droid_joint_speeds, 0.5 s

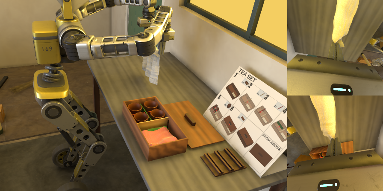R joints 99 28 -83 82 -83 103 -38, 495 -127 241, 0 0 -100, 100 5 0, 2. L joints 105 22 -91 80 103 -98 -29, 487 81 244, 0 0 -100, -100 -4 0, 1. Torso joints 363. Base. Camera -58 -1337 803, 31 79 -53, 94 -32 7

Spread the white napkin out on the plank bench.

[0.06, -0.01, -0.04, -0.02, 0.05, 0.00, -0.01, 1.00, 0.02, -0.01, 0.01, -0.02, 0.01, -0.03, -0.01, 1.00, 0.002, 0.000, 0.000, 0.000]
